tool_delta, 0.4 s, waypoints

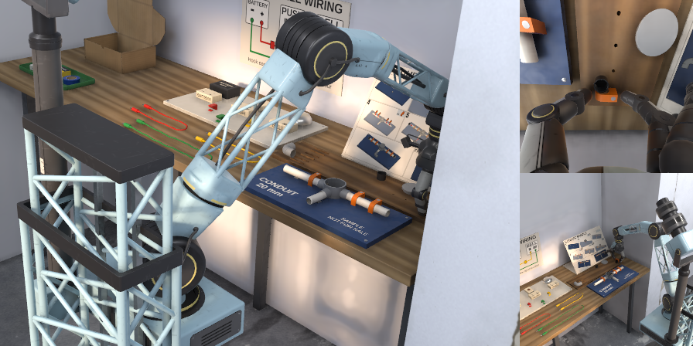R 477 854 1677, 3 100 3, 69 -4 72, 48, tips 0 -37 176, 30 124 157, 0 35 178, -30 122 159. Base. Camera 896, 2 43 90, 100 -5 0

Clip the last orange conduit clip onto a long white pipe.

R500500500500500500470t500507500i500499501m500492500r500503497
